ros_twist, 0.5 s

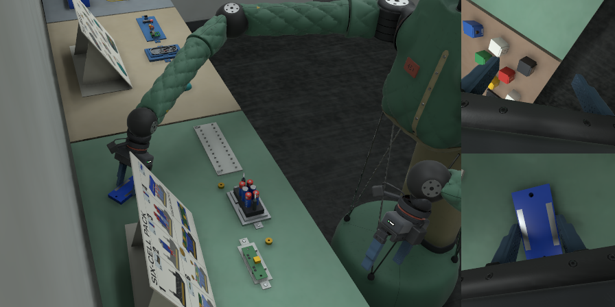R 1061 -197 797, 38 19 -91, 45 -89 0, 53. L 677 469 974, 41 9 -91, -91 -7 -42, 110. Base. Camera 1331 958 1886, -36 -68 -64, -89 46 2

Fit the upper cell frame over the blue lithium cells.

right_twist: {linear: {x: -0.001, y: 0.000, z: 0.026}, angular: {x: 0.00, y: 0.01, z: 0.00}}
right_gripper: {position: 0.043}
left_twist: {linear: {x: 0.000, y: 0.000, z: 0.000}, angular: {x: 0.00, y: 0.00, z: 0.00}}
left_gripper: {position: 0.110}
cmd_vel: {linear: {x: 0.000, y: 0.000}, angular: {z: 0.000}}
